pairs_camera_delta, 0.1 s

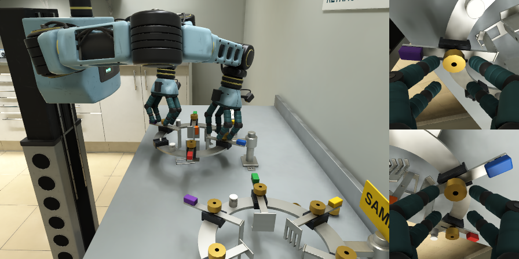R 73 9 792, -20 94 26, 52 33 -79, 34, tips 19 -25 131, 19 25 131, -19 25 131, -19 -25 131. L -106 -32 893, -10 98 18, 89 17 -42, 33, tips 19 25 131, 19 -25 131, -19 -25 131, -19 25 131. Base. Camera 452, 0 -92 -39

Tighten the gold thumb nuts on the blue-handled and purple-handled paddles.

R: position x=+7 y=+3 z=-6 rotation rx=-0.1 ry=-28.6 rz=-12.0 grip=+1 thumb thumb_x=+0 thumb_y=+0 thumb_z=+1 index index_x=+0 index_y=+0 index_z=+0 middle middle_x=+0 middle_y=+0 middle_z=+0 ring ring_x=+0 ring_y=+0 ring_z=+0 | L: position x=+10 y=+0 z=-1 rotation rx=-0.1 ry=-34.1 rz=-14.3 grip=+1 thumb thumb_x=+0 thumb_y=+0 thumb_z=+0 index index_x=+0 index_y=+0 index_z=+1 middle middle_x=+0 middle_y=+0 middle_z=+0 ring ring_x=+0 ring_y=+0 ring_z=+0 | base forward=+0 left=+0 turn_left=+0.0
